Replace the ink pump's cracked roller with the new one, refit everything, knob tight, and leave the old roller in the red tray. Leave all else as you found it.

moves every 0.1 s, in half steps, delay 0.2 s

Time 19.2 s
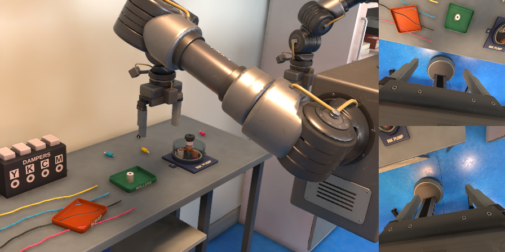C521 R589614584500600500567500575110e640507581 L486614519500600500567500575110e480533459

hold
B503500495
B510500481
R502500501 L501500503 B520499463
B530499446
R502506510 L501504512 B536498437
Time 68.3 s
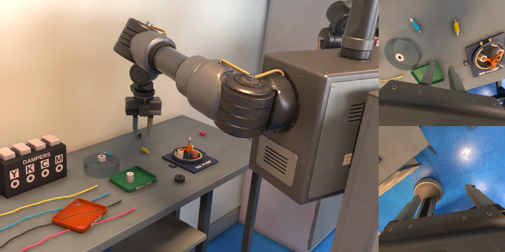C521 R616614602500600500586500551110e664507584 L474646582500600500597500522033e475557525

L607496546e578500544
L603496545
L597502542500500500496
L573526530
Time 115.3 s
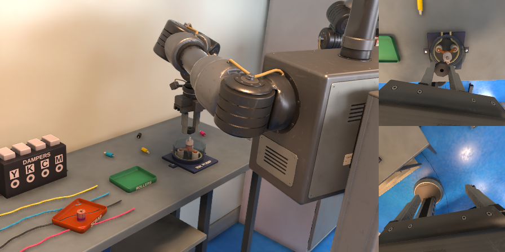C521 R616614602500600500586500551110e664507584 L509645595500600499581500559033e498560537

L497516503
hold
hold
hold
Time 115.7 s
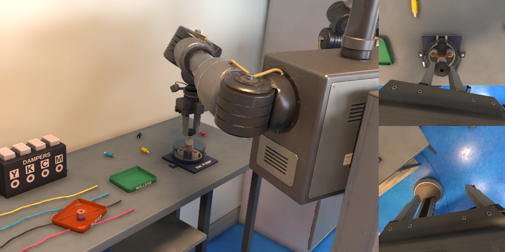C521 R616614602500600500586500551110e664507584 L508649597500600500580500559033e500563538

hold
hold
hold
hold
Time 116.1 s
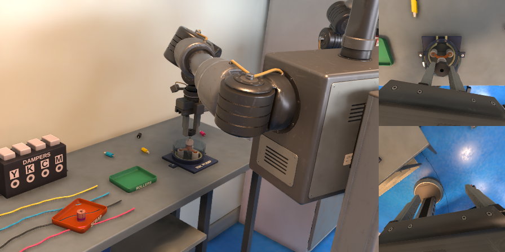C521 R616614602500600500586500551110e664507584 L509649597500600500580500559033e500563538

hold
L500502500
L500504500
L500506498
L500508498
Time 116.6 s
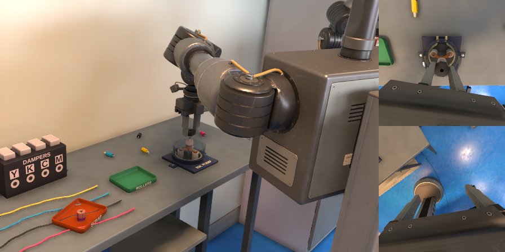C521 R616614602500600500586500551110e664507584 L508649597500600500580500559033e500563538

L500512500
L500512500
L500512500
L500510500
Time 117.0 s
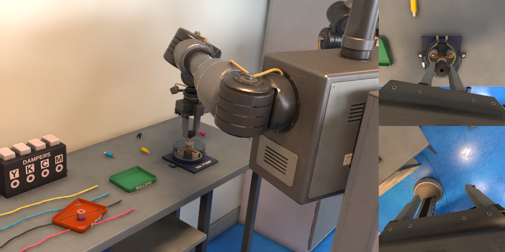C521 R616614602500600500586500551110e664507584 L508651597500600500580500559033e501564538

hold
hold
L500502500500526500500
L500502500500554500500
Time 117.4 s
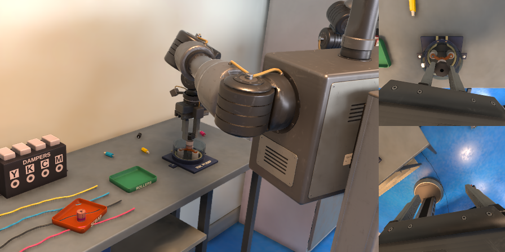C521 R616614602500600500586500551110e664507584 L509652597500600500580500559033e501565539

L500502500500584500500e502478500
L500502500500602500500
L500502500500610500500
L500504500500614500500e500492500
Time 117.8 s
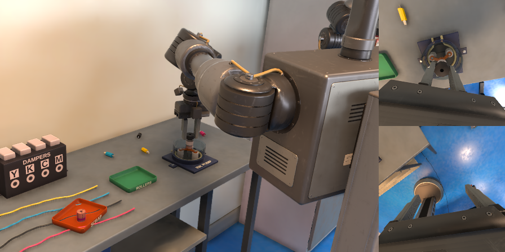C521 R616614602500600500586500551110e664507584 L509652597500600500597500522033e501562539

L500504500500614500500
L500504500500614500500e500500500
L500504500500614500500e496504501
L500504500500614500500e494506501
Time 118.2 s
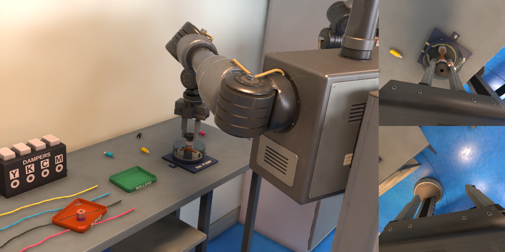C521 R616614602500600500586500551110e664507584 L509652597500600500585500447033e502559539

L500504500500614500500e500504500
L500504500500614500500e500504500
L500504500500614500500e500500500
L500504500500614500500e498502500
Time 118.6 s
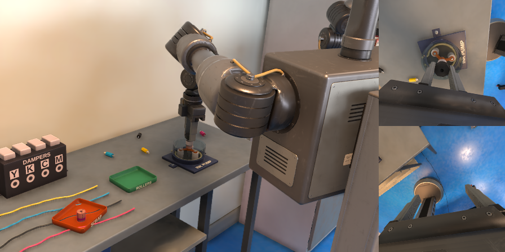C521 R616614602500600500586500551110e664507584 L509652597500600500523500403033e502560539

L500504500500614500500e498502500
L500504500500612500500e498502500
L500504500500612500500e500502500
L500504500500614500500e500502500
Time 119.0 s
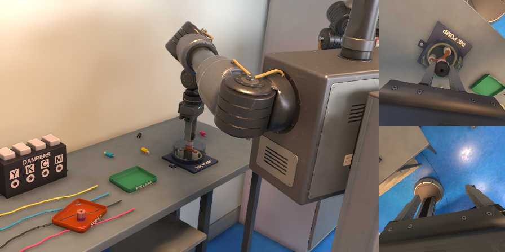C521 R616614602500600500586500551110e664507584 L509652597500600500447500415033e502560538

L500504500500614500500e500504500
L500504500500614500500e500504500
L500504500500612500500e500502500
L500504500500614500500e500502500
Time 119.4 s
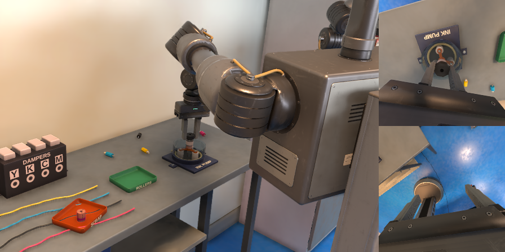C521 R616614602500600500586500551110e664507584 L509652597500600500403500478033e502560538

L500504498500614500500e502502498
L500504498500612500500e502504498
L500504498500612500500e498500500
L500504498500614500500e500502500
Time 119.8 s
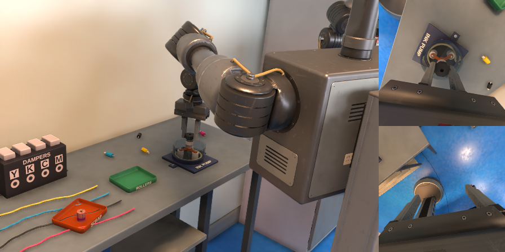C521 R616614602500600500586500551110e664507584 L509652597500600500415500553033e501560538

L500504500500614500500e502506500
L500504500500610500500
L500504500500594500500
L500504500500576500500
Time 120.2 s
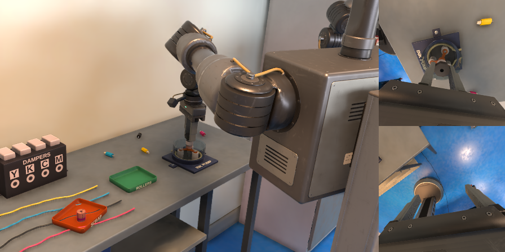C521 R616614602500600500586500551110e664507584 L509652597500600500477500597033e502559538

L500502500500544500500
L500502500500518500500
hold
hold
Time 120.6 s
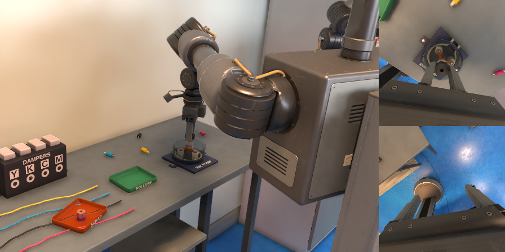C521 R616614602500600500586500551110e664507584 L509652597500600500521500598033e502557538

L500502500500498500510
hold
hold
L500500500
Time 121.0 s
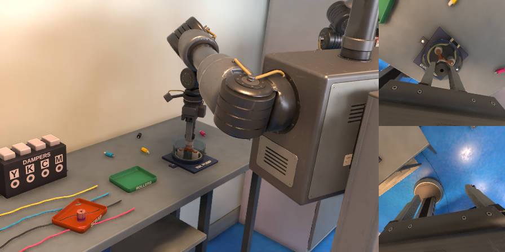C521 R616614602500600500586500551110e664507584 L509653597500600500522500598042e502557538

L500500498500494500500
L500500498500472500500
L500498500500444500500
L498498500500414500500
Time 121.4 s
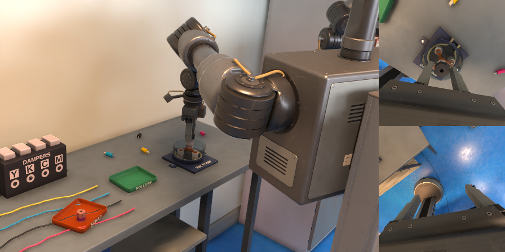C521 R616614602500600500586500551110e664507584 L509653597500600500519500598043e502557538

L498498500500392500500
L500498500500382500500
L500500500500380500500
L500500500500380500500
